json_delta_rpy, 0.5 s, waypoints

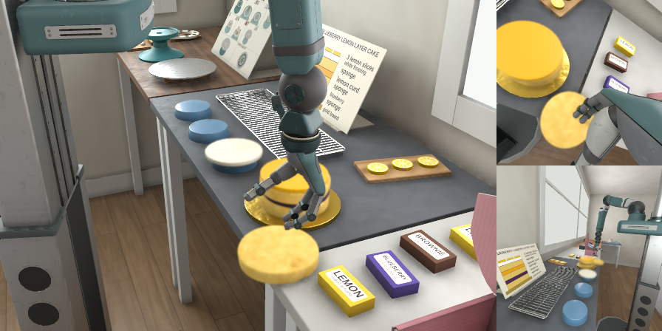R 372 -189 966, -60 1 -80, 80 -2 -60, 79, tips -3 -19 117, 23 74 127, 3 76 128. Camera 269 -979 1469, 6 89 -46, 100 -7 -1

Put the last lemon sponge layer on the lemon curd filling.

{"arm": {"position": {"x": -26.2, "y": -10.7, "z": -0.3}, "rotation": {"roll": 0.0, "pitch": 0.0, "yaw": -41.0}, "grip": 0.63, "thumb": {"thumb_x": -0.1, "thumb_y": -0.1, "thumb_z": 0.2}, "index": {"index_x": -1.7, "index_y": -18.0, "index_z": -2.1}, "middle": {"middle_x": 0.7, "middle_y": -19.4, "middle_z": -3.2}}}
